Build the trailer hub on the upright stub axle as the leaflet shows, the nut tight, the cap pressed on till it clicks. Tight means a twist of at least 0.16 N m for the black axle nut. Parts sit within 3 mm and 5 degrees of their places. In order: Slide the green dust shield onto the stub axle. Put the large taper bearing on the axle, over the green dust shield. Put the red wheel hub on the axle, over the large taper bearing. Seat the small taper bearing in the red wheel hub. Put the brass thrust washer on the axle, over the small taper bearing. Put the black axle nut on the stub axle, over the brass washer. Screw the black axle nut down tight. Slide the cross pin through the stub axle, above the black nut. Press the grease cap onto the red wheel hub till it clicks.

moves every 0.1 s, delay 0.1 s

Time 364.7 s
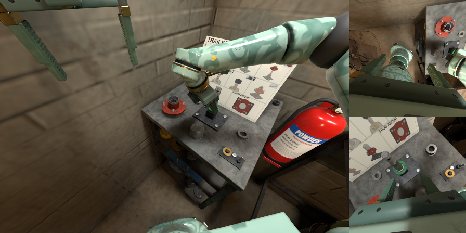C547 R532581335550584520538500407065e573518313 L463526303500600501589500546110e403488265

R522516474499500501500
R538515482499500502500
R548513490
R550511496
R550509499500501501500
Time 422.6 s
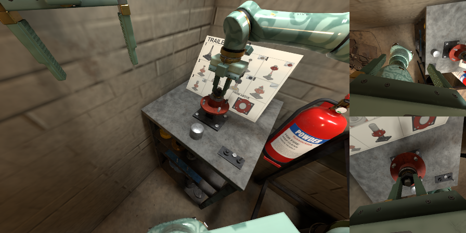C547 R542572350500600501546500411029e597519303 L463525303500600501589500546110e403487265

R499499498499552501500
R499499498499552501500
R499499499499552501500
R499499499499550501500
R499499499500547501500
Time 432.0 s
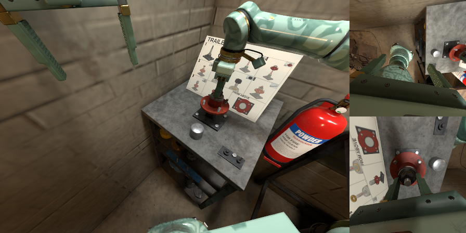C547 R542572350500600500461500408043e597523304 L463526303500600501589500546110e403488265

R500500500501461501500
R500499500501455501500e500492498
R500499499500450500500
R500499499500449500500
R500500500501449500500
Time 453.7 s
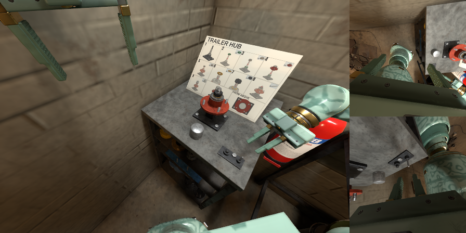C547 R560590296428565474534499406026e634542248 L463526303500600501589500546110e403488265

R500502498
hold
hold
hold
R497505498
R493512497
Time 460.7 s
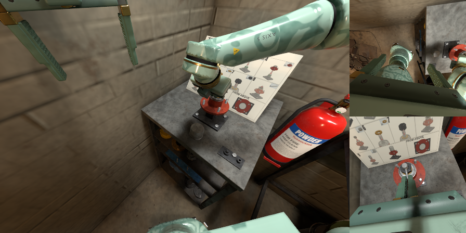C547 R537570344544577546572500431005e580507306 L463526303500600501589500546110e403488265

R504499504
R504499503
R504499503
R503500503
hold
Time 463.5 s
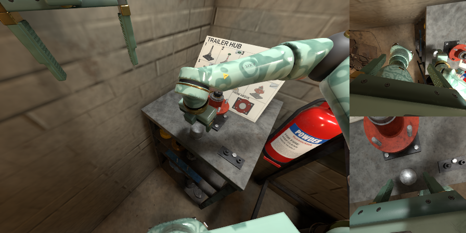C547 R521590325524594525573500431079e578524313 L463526303500600501589500546110e403488265

hold
hold
R500509500
R501519501
R501522501
R500521500
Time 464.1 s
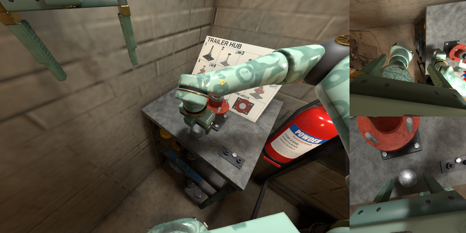C547 R521598325524594525573500431079e578529314 L463526303500600501589500546110e403488265

R500518499
R500515499
R500509499
hold
hold
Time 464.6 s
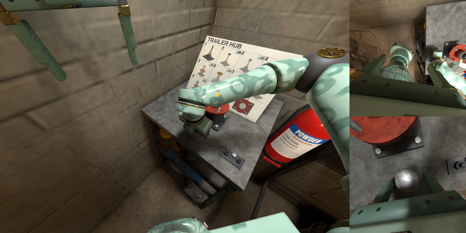C547 R521603325524594525573500431079e577533314 L463526303500600501589500546110e403488265

hold
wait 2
R500499500499501500500
hold
R500499500500500500500
hold
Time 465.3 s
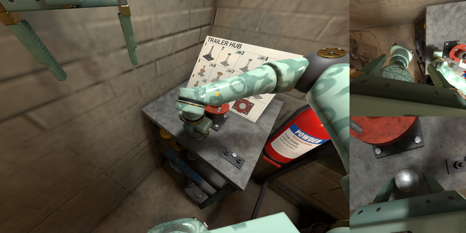C547 R521603325524594525572500431079e577533314 L463526303500600501589500546110e403488265

hold
R500500500500500500460
R500500500500500500460
R500500499500500500460
R500499499500500500490
R500498499500500500490
R500489500500500500490
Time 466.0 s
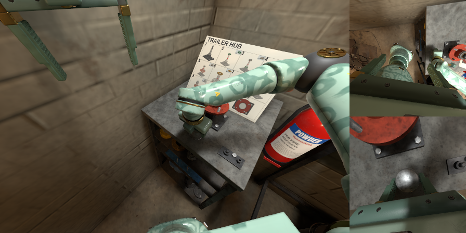C547 R521603325524594524572499431058e577533314 L463526303500600501589500546110e403488265

R500478500
R501466499
R501456499
R501450500
R501448501
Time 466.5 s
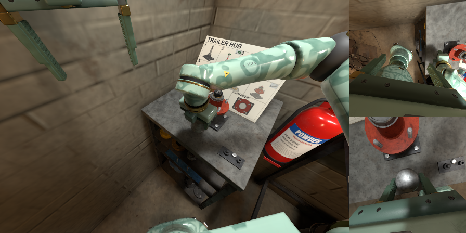C547 R522581326524594524572500431058e579521312 L463526303500600501589500546110e403488265

R503449504
R508451509
R515456517
R521463525501500499500
R526472532
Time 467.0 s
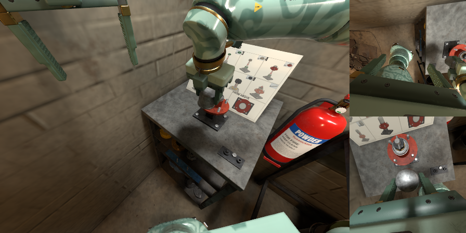C547 R529557335524594524572500431058e585507304 L463526303500600501589500546110e403488265

R529481535
R529491535
R525498531
R517506521
R508511510
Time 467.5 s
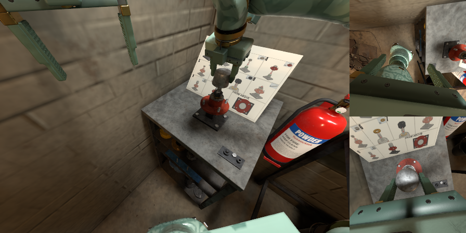C547 R541555349524594524572499431058e591507301 L463526303500600501589500546110e403488265

R503508503
hold
hold
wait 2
R500508499
R500517499
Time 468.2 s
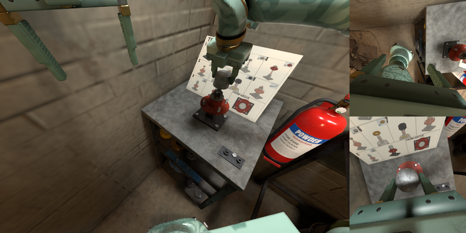C547 R542557350524594525572500431058e592509302 L463526303500600501589500546110e403488265

R500522500500500501500
R500523500
R500518499
R500513499
R500511499
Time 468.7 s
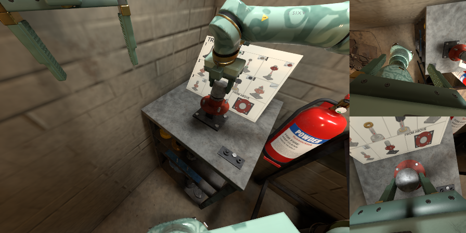C547 R542568350524594525572500431058e593515304 L463526303500600501589500546110e403488265

R500510499
R500509499
R500510500
R500511500
hold
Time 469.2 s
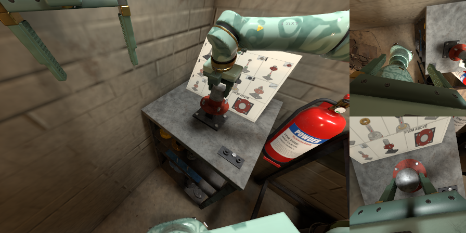C547 R542571351524594526572500431058e593516305 L463526303500600501589500546110e403488266

hold
hold
R500504500
R500500500
R500499499
hold
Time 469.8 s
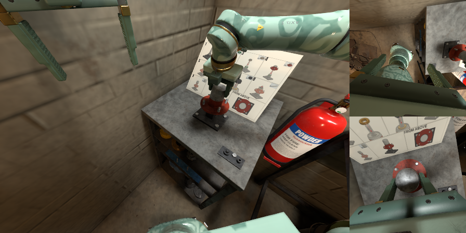C547 R542571350524594525572500431058e593516304 L463526303500600501589500546110e403488265

hold
R500499499499500500517
hold
hold
R500499500
R500495500
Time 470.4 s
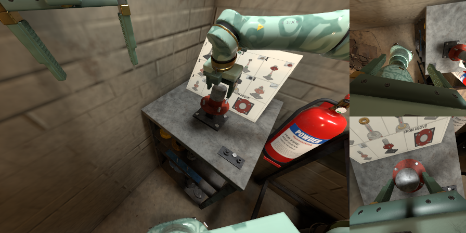C547 R542571350524594525572499431075e593516304 L463526303500600501589500546110e403488265

R500487500
R500477497
R499469493
R499467487
R499471478
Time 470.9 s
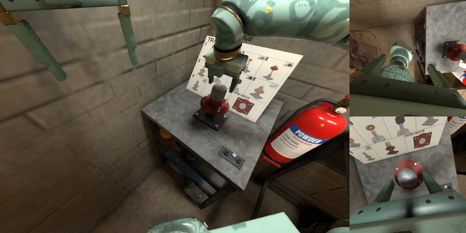C547 R542560348524594525572500431075e593509301 L463526303500600501589500546110e403488265

R498480468500500500505
R497489461
R497495459
R497500462
R498502469
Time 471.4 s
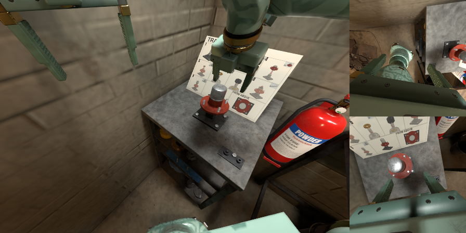C547 R540553328524594525572500431080e597505297 L463526303500600501589500546110e403488265

R499502478
R500502487
hold
hold
hold
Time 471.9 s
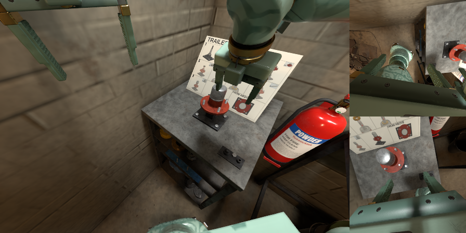C547 R540553322524594525572500431080e598505296 L463526303500600501589500546110e403488265

hold
hold
hold
hold
R499500499
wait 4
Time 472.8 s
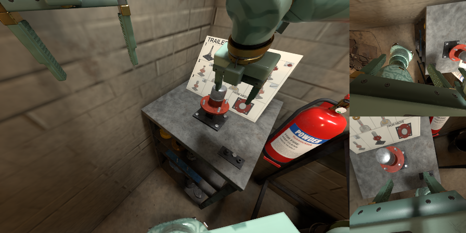C547 R540553322524594524572500431080e597505296 L463526303500600501589500546110e403488265

hold
hold
hold
hold
hold
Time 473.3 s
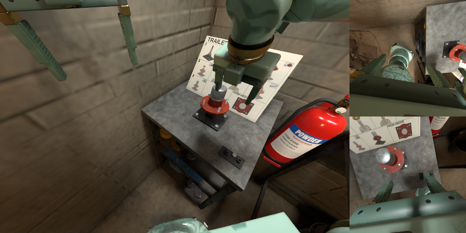C547 R540553322524594524572500431080e597505296 L463526303500600501589500546110e403488265

done
